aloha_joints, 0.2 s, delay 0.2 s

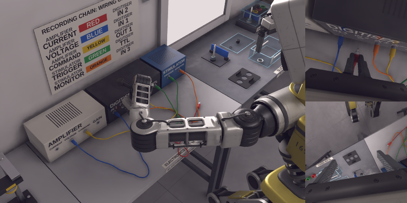R joints 124 43 -88 111 123 -104 73, 339 -150 1089, 0 0 -100, 0 100 0, 110. L joints 87 69 -96 98 -107 68 49, 500 390 839, 33 9 -94, 28 -96 0, 12. Torso joints 331. Base. Camera -405 785 1821, 64 -35 -69, -48 -88 0
[1.524, 1.208, -1.674, 1.717, -1.869, 1.191, 0.861, 0.11, 2.169, 0.745, -1.528, 1.930, 2.154, -1.818, 1.269, 1.00, 0.331, 0.000, 0.000, 0.000]

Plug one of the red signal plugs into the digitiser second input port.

[1.516, 1.140, -1.660, 1.592, -1.852, 1.180, 0.802, 0.00, 2.169, 0.745, -1.528, 1.930, 2.154, -1.818, 1.269, 1.00, 0.331, 0.000, 0.000, 0.000]
